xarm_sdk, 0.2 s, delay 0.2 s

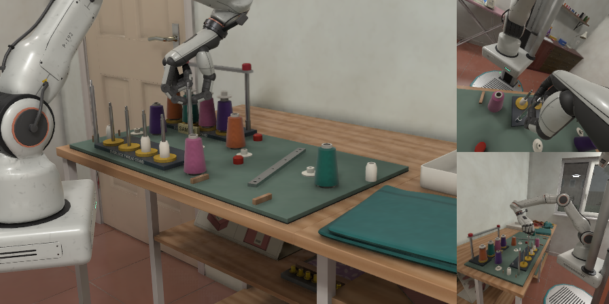R 421 324 154, -2 -14 -99, -99 -11 4, 0, tips 26 51 154, 26 80 156, 9 64 89, -15 61 79, -31 60 72. Base. Camera 281 -1173 466, 15 95 -28, 99 -17 -3
arm.set_servo_cartesian([420.6, 324.3, 154.0, 177.8, -7.9, -83.5])
arm.set_gripper_position(0)
arm.move_thumb(25.9, 51.3, 154.4)
arm.move_index(25.9, 79.7, 156.3)
arm.move_middle(9.2, 63.6, 89.2)
arm.move_ring(-14.7, 61.2, 79.3)
arm.move_little(-31.2, 59.8, 72.1)
base.move(0.0, 0.0, 0.0)

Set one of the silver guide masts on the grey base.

arm.set_servo_cartesian([421.1, 324.1, 154.8, 178.0, -6.9, -76.8])
arm.set_gripper_position(19)
arm.move_thumb(25.9, 48.3, 154.6)
arm.move_index(25.8, 82.5, 156.6)
arm.move_middle(9.2, 63.1, 89.5)
arm.move_ring(-15.0, 61.7, 79.0)
arm.move_little(-30.3, 59.3, 72.5)
base.move(0.1, 0.0, 0.0)
